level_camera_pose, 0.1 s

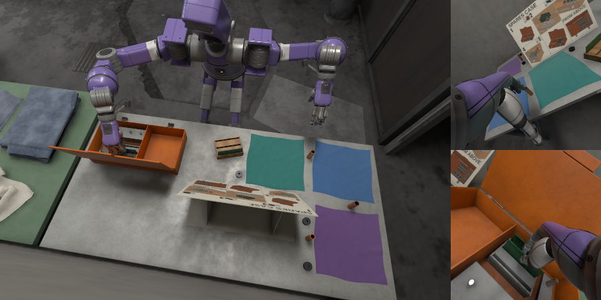R -427 889 467, 4 100 -8, 9 -9 -99, 0, tips 15 41 123, 21 54 125, 4 52 125, -12 48 121. L 367 798 601, 0 100 0, 4 0 100, 96, tips 15 12 123, 21 -106 124, 4 -106 125, -13 -107 122. Base. Camera 955, 1 89 46, 100 -1 0
R393722367504600492509491401000t500500500i500500500m500500500r500500500 L592699400500600500504500600096t500500500i500500500m500500500r500500500 B500500500

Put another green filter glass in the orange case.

R393724367504600491509491401000t498529485i499479490m501495498r501496498
